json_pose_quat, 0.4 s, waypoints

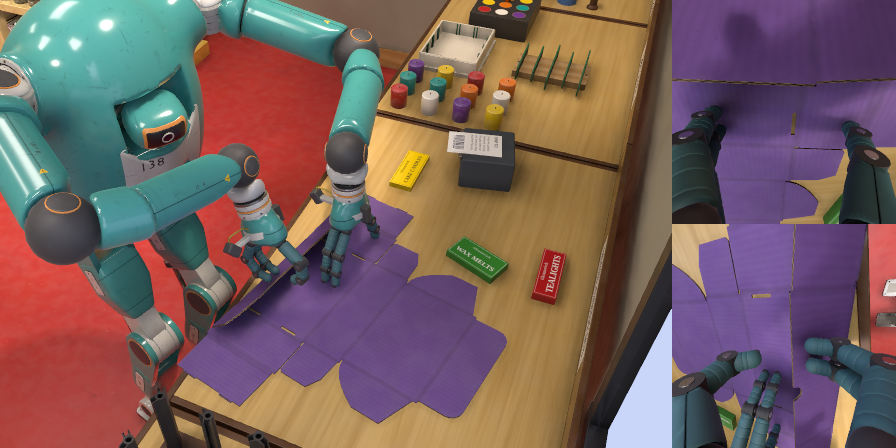R 470 -62 50, 35 -1 -94, -94 1 -35, 42, tips 0 -31 129, 12 28 130, -12 29 130. L 515 89 17, 8 0 -100, 1 100 0, 126, tips 0 75 146, 12 -75 146, -12 -74 147. Base. Camera 1012 -659 933, -43 59 -68, 82 58 -1
{"right": {"position": [0.470, -0.062, 0.050], "rotation": [0.123, -0.692, 0.699, -0.132], "gripper": 0.042, "thumb": [0.000, -0.031, 0.129], "index": [0.012, 0.028, 0.130], "middle": [-0.012, 0.029, 0.130]}, "left": {"position": [0.515, 0.089, 0.017], "rotation": [0.038, 0.006, 0.999, 0.000], "gripper": 0.126, "thumb": [0.000, 0.075, 0.146], "index": [0.012, -0.075, 0.146], "middle": [-0.012, -0.074, 0.147]}, "base": [0.000, 0.000, 0.000]}

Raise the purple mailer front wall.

{"right": {"position": [0.483, -0.063, 0.037], "rotation": [0.115, -0.694, 0.700, -0.126], "index": [0.012, 0.029, 0.131], "middle": [-0.012, 0.027, 0.131]}, "left": {"position": [0.514, 0.090, 0.008], "rotation": [0.036, 0.010, 0.999, 0.014], "gripper": 0.117, "thumb": [0.000, 0.074, 0.146], "index": [0.012, -0.067, 0.149]}}
